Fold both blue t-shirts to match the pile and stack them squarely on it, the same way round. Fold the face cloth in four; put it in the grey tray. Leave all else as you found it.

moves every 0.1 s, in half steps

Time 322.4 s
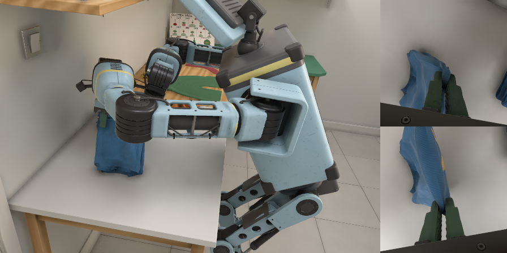C529 R465634479472595513507489599008e491583550 L431634481483598512507489599007e471586406

R504428501529500498500e508436449 L502426500529500496500
R502426498529500498500e514432448 L502426500529500498500
R502428502527498498500e513452455 L502430500526498500500
R502450516520488501500e510464489 L503452505520488499500
R501470535514478502500e509460524 L505470509512478500500
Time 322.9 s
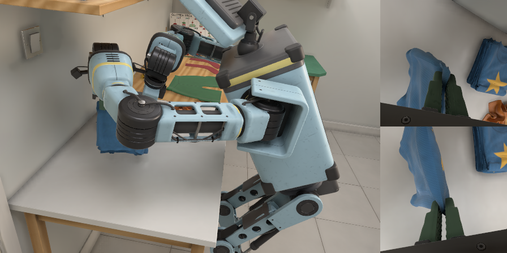C529 R466618481471590532501467594008e494569540 L431617482483593532501467594007e473583396

R501478547510474502500e512448542 L504478513510474502500
R501480547510472500500e515446545 L504480513510472502500
R502480543510472502500e518450543 L505480509510472502500
R502482541510472502500e520454543 L505480509510472502500
R502480543510472502500e518464543 L506480511510472502500
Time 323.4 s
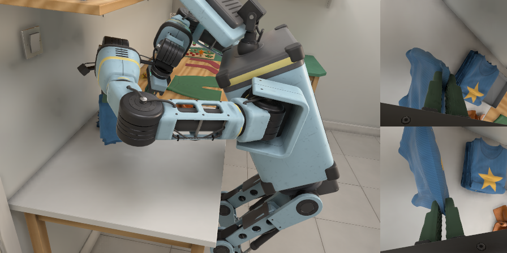C529 R466613492462587531480460589008e498556551 L433612484474590535480460589007e474581395

R499480544510472500500e515476549 L506480511510470502500
R497484548508470501500 L510486514508468503500
R494490550508468503500 L514490516507466505500
R496492552507466505500 L517492519507466505500
R494492552509466505500 L518490517507466505500
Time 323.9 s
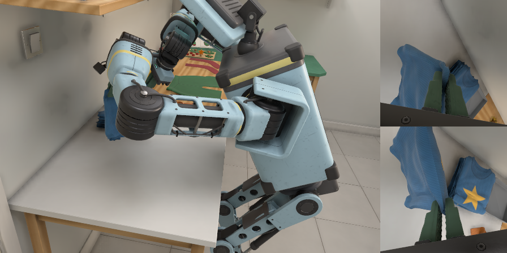C529 R465609506450583524454452575008e502552567 L436608489460586531455451575007e474578397

R494492552509466505500 L518490517507464505500
R494492550507466505500e523514576 L518492517509464505500
R494490550507464505500e529514577 L518492517507464505500
R494492550507464505500 L518492517507464505500
R490494549507466507500 L519494521507464507500
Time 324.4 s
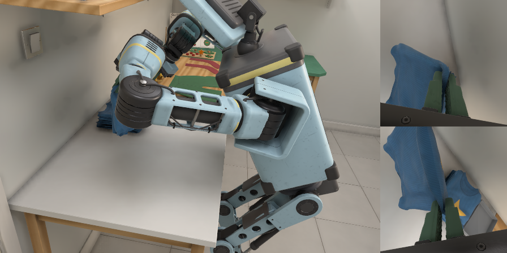C529 R463606520440579511436444553007e509555587 L441606493446581522436444553007e472575405

R487496547505466507500 L520496525505466509500e494478552
R483498546505466507500 L522496528503464509500
R483498544505466509500 L522496528505464509500
R485496544505464509500 L522498528505466509500
R485496542503464509500 L522498526505464509500
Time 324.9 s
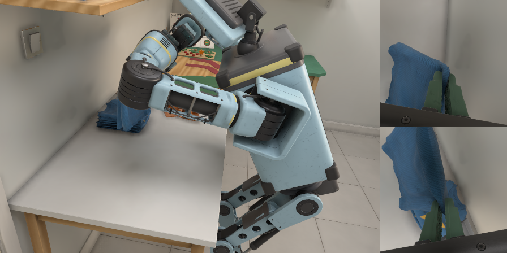C529 R459606532433574494428437528007e521562606 L447605501435576506428437528007e471570420

R485498544503464509500e558528557 L524496528503464509500e507472570
R486498540503468509500 L522496526503468509500e513462563
R492496525503480505500 L514498516503480505500e510474538
L504500503502492500500
R498500498 L499500496
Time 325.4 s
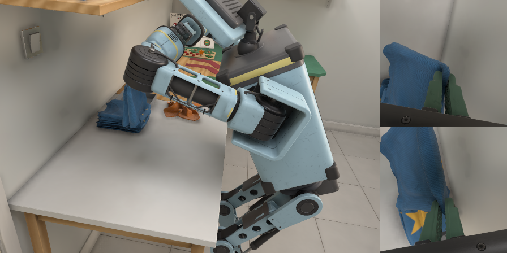C529 R457605539432571483427433513007e532567616 L451604505432573494427433513007e473564433

R498500500500500500500
hold
R502500502
L500500500
hold
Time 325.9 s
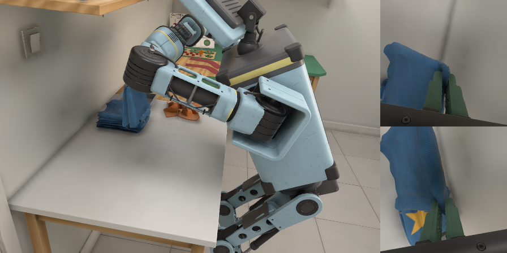C529 R457605539432571483427433513007e532567616 L451605505432573495427433513007e473564432

hold
hold
hold
hold
hold
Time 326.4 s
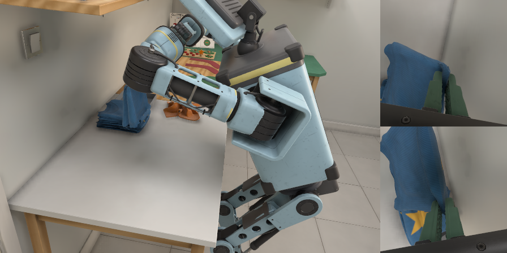C529 R457605539432571483427433513007e532567616 L451605505432573495427433513007e473564433

hold
hold
hold
hold
hold
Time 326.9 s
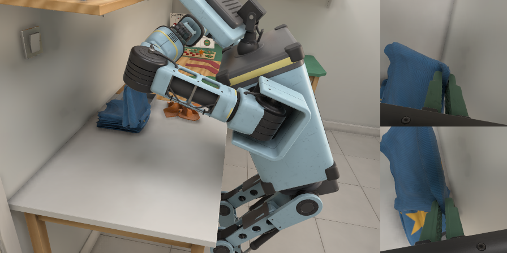C529 R457605539432571483427433513007e532567616 L451605505432573495427433513007e473564433

hold
hold
hold
hold
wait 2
B500499500
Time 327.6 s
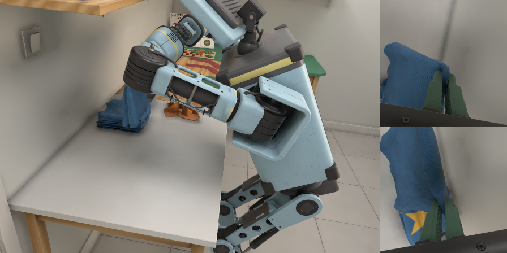C529 R457605539432571483427433513007e532567616 L451605505432573495427433513007e473564433

B500495500
B500488500
B500481500
B500475500
B500470500
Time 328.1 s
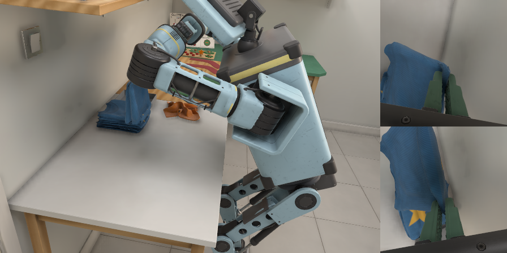C529 R458605548432571483427433513007e533567623 L452605514432573495427433513007e474564440

B500467501
B500466501
B500466500
B500467500
B500470501
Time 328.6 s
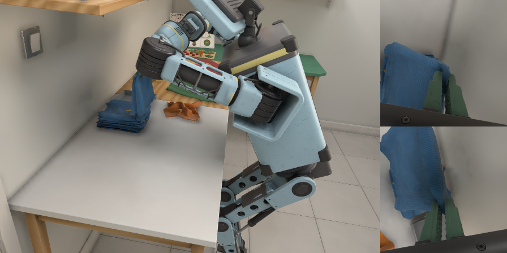C529 R461605566432571482427433513007e536567641 L456605532432573494427433513007e477564457

B500474501
B500479500
B500485500
B500492500
hold
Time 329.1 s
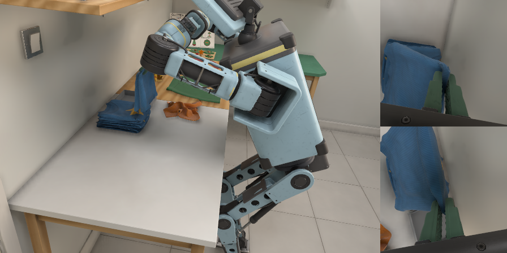C529 R463605574432571482427433513007e538567651 L457605540432573494427433513007e479564467

hold
hold
hold
hold
R473500506500500502500 L473500506500500502500e506482501
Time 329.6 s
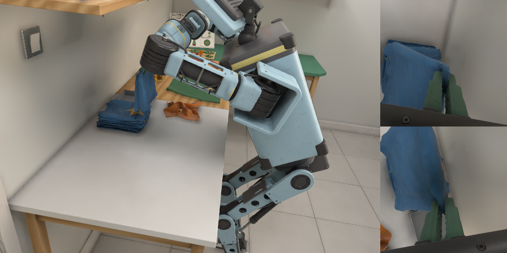C529 R462605574432571482427433513007e538567651 L457605540432573494427433513007e479564467

R444500512 L444500512e508478503
R429500513501500504500 L429500515501500504500e503492505
R429500513 L429502515
R431498514501500504500 L431500514501500504500
R433498516501500506500 L433500514501500504500
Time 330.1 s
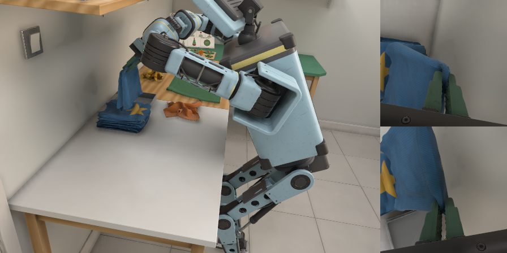C529 R444605577430569483429431513007e532569647 L438605543430571494429431513007e480563469

R433498514 L433500516501500504500
R433500516501500504500e478500483 L431500516501500504500
R431498514501498504500 L429500513501500506500
R433498514501500506500 L431500514
R433498514 L431500516501500504500
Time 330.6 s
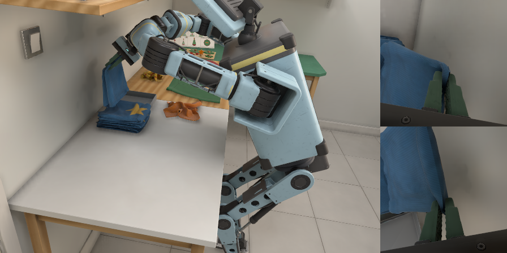C529 R426606581427566484432428512007e525570642 L420604547427569495431428512007e480567475

R433500514499500504500 L435502516503500505500
R444504512499500504500 L444508512501500504500
R456514509501500504500 L454514509501500504500
R461516506e481508481 L460518508501500504500
R463518506e486506484 L465518507
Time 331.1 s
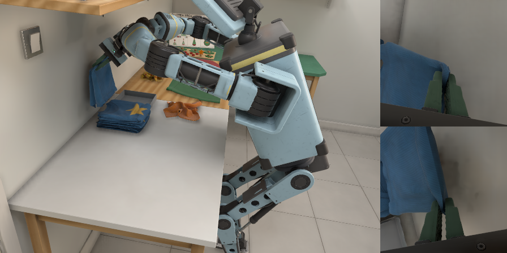C529 R412608584426565484433426512007e518573636 L406607550425566495434426511007e480572482

R481522503500500502500 L481522503
R502526500 L500526500
R512528498 L510526498
R514526498 L515528496
R525524496502500502500 L525526494500500502500
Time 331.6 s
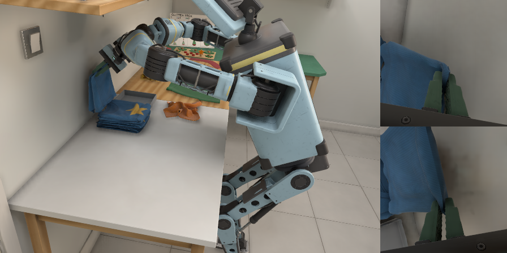C529 R413615584425564484434426512007e518576637 L407615550425566495434426512007e479576482

R537520494 L537520494
R544520493500500502500 L544516493502500502500
R541518494500500502500 L541516494502500502500
R525512496 L525512496
hold
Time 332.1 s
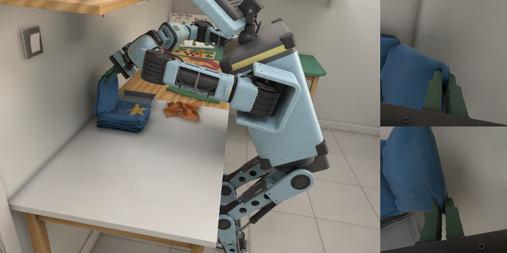C529 R422619582424563484435425512007e522579642 L416619549424565496435425511007e478577476

hold
hold
hold
hold
hold
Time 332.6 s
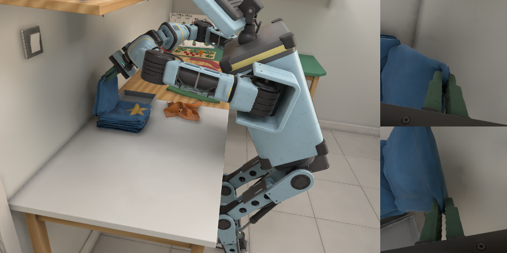C529 R422619582424563484435425512007e522579642 L416619549424565496435425511007e478577477

hold
hold
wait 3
R504500499 L502500498500500502500
R519508497501500504500 L517508497e499496492
R535516495e518506517 L533516493501498504500e498494490
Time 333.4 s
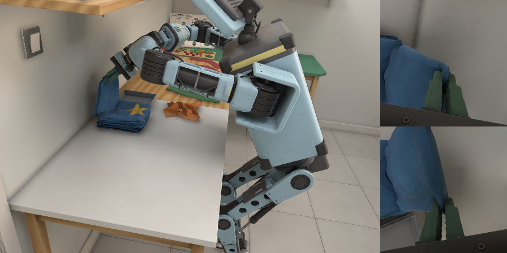C529 R425621582423562484436424511007e523579643 L418620548423564496436424512007e478577476

R543522495501500504500e519510519 L544520493501498506500
R544518493501500506500e518510517 L544520493501500506500
R544526493501500504500 L544526491501500504500
R542524492501500504500 L542522492501500504500
R539528494501500506500 L539526494501500504500
